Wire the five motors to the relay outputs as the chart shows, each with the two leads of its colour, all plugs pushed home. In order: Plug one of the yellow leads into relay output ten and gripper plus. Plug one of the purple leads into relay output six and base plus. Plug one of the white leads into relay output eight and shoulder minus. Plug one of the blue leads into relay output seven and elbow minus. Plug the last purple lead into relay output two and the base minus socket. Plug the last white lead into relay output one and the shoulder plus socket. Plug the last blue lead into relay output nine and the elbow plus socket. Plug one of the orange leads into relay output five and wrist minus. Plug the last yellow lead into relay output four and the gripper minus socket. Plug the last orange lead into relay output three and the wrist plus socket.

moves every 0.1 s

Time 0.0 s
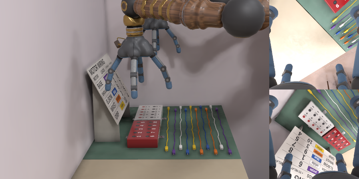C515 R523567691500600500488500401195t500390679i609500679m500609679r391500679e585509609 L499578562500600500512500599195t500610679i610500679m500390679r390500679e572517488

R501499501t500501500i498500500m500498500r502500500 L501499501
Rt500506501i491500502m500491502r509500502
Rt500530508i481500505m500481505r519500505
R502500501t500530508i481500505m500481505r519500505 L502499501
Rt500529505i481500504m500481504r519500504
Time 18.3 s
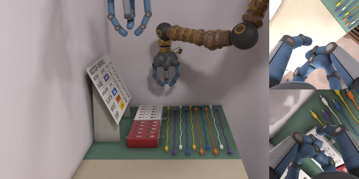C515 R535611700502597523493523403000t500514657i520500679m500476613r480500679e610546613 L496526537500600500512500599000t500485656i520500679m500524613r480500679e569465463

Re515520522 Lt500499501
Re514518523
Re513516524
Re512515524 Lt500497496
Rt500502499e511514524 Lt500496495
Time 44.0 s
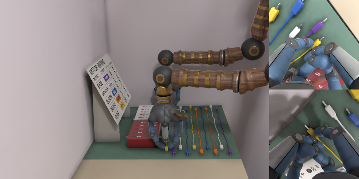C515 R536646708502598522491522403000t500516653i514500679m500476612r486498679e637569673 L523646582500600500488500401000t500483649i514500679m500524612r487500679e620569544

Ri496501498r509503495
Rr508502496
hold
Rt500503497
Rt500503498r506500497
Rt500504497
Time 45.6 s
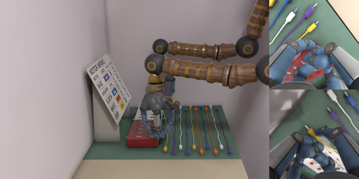C515 R529634705501599510489510401000t500517651i515501679m500476612r488500678e630566677 L516634583500600500488500401000t500483648i508500676m500524612r492500676e611566544

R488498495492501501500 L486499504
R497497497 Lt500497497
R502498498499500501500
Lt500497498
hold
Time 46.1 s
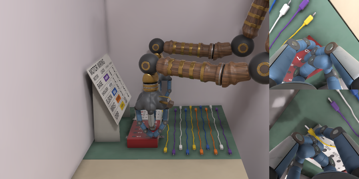C515 R525633702500600500488500401000t500517651i515501679m500476612r488500678e627565679 L511634585500600500488500401000t500483649i508500676m500525611r492500676e607565544

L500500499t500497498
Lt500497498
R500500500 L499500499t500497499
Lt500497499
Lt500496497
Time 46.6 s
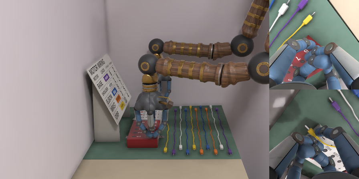C515 R524634703500600500488500401000t500517651i515501679m500476612r488500678e627565679 L510634585500600500488500401000t500483652i508500676m500524612r492500676e607564544

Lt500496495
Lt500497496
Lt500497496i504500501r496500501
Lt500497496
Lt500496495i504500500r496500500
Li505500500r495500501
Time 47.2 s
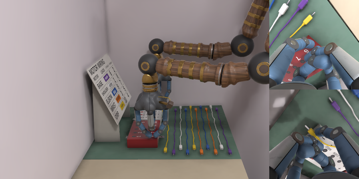C515 R525634703500600500488500401000t500517651i515501679m500476612r488500678e627565679 L510634585500600500488500401000t500482650i512500677m500524611r488500676e607565544

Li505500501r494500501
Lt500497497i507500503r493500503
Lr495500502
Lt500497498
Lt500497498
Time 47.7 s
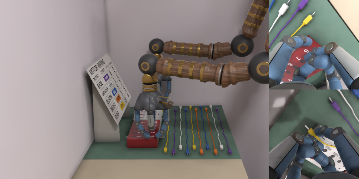C515 R525634703500600500488500401000t500517651i515501679m500476612r488500678e627565679 L510634585500600500488500401000t500483651i519500679m500525611r481500679e607565544

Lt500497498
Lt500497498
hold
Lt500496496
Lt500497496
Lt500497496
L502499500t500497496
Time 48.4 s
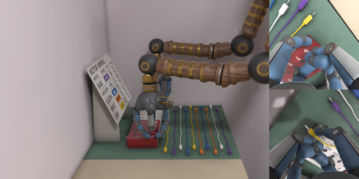C515 R525634703500600500488500401000t500517651i515501679m500475612r488500678e627565679 L510634585500600500488500401000t500483651i519500679m500524612r480500679e607565544

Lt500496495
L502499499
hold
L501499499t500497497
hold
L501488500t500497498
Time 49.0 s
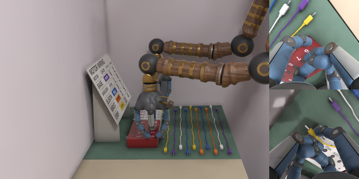C515 R525634703500600500488500401000t500517651i515501679m500476612r488500678e627565679 L511634585500600500488500401000t500482650i519500679m500524611r480500679e607565544

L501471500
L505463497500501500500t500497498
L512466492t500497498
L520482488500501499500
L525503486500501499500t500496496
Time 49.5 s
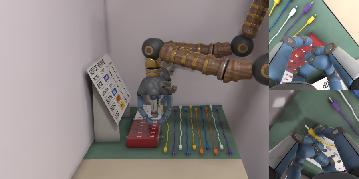C515 R525634703500600500488500401000t500517651i515501679m500475612r488500678e627565679 L515619582500600500487500401000t500483653i519500679m500524612r480500679e611566543

L522522487t500497496
L513534492499501500500t500497496
L506533496t500497496
L503526498t500496496
L502515499t500496495
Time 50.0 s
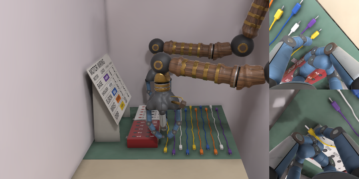C515 R525634703500600500488500401000t500517651i515501679m500476612r488500678e626565679 L522633579500600500486500401000t500483651i519500679m500524611r480500679e620569543

L502505499
Lt500497497
hold
hold
L501507500t500497498
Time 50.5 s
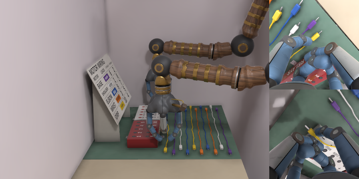C515 R525634703500600500488500401000t500517651i515501679m500476612r488500678e627565679 L522635578500600499486499401000t500483651i519500679m500524611r480500679e620569543

L501520500500501500500t500497498
L501523500t500497499
L501517500t500496497
L501511500t500497496
L501506499t500497496
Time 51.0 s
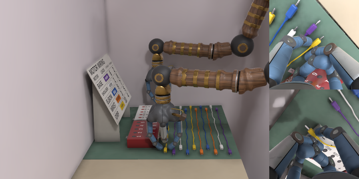C515 R524634703500600500488500401000t500517651i515501679m500475612r488500678e627565679 L522645579500600499485499401000t500483653i519500679m500524611r480500679e620569543

L501502499t500497496m500502501
Lt500497496
Lt500497496i501501500
Lt500496495i501501499
Li499501499r502500500
Lt500497497i494500499r505500499
Li495500500r505500500
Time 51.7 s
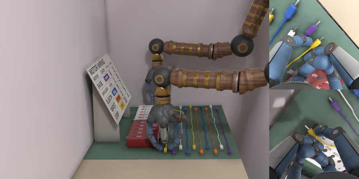C515 R525634703500600500488500401000t500517651i515501679m500476612r488500678e626565679 L522646579500600499485499401000t500482650i519500678m500524611r481500679e620569543

Lt500497498i495500499r505500499
Lt500497498i493500498m500501502r507500498
Lt500497498i493499497r508500496
Li493499497r509500495
Lt500497496i492499496
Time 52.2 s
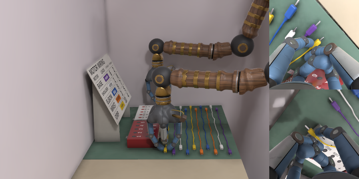C515 R525634703500600500488500401000t500517651i515501679m500475612r488500678e626565679 L522646579500600499485499401000t500483652i514500678m500524611r487500678e620569543

hold
hold
Lt500497496
Lt500497495
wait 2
L501497499
L501494499
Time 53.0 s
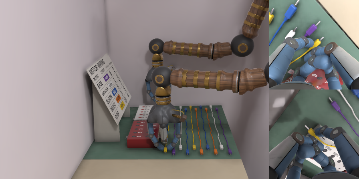C515 R525634703500600500488500401000t500517651i515501679m500476612r488500678e627565679 L522645579500600499485499401000t500482649i514500679m500524611r487500678e620569543

L500485500
L499472501
L490471506
L479481512500499499500
L475491514500498499500
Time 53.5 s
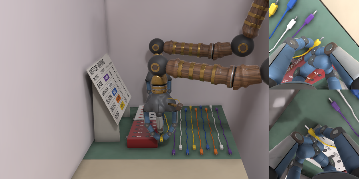C515 R525634703500600500488500401000t500517651i515501679m500475612r488500678e626565679 L519635581500600500485499401000t500483649i514500679m500524611r487500678e614567543

L479496512501498500500
L488498507
hold
hold
L501499499
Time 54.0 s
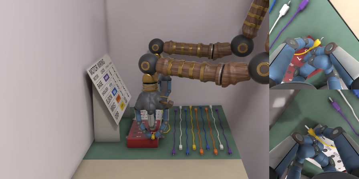C515 R525634703500600500488500401000t500517651i515501679m500476612r488500678e627565679 L511634585500600500487500401000t500482648i514500679m500524611r487500678e607565544

hold
hold
R500503499 L501503500
R501509499 L501509500
R501510500 L501510499
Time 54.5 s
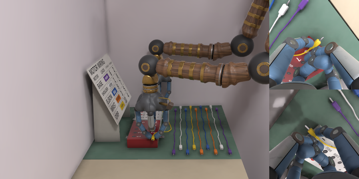C515 R524636703500600500488500401000t500517651i515501679m500476612r487500678e626565679 L511636585500600500487500401000t500482649i514500679m500525611r487500678e607565544

R501507501 L501507498
R501510502i498499499 L501507497
R501512503t500504497 L500507497
R501515502t500503498i498498500 L499508498
R500517502t500503498 L499507499
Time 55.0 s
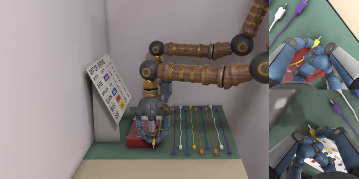C515 R525637704501600500488500401000t500517652i513504676m500475612r487500678e626564679 L511640583500600500487500401000t500482648i514499679m500524611r487501678e607564544

R500515502t500504497 L500502500
R499510502t500504495i499497502 L499495500
R499501500t500504496 L499487501
R499492497t500503496 L500479504
R501485493499505503500t500503496i498497500 L504474509502496501500
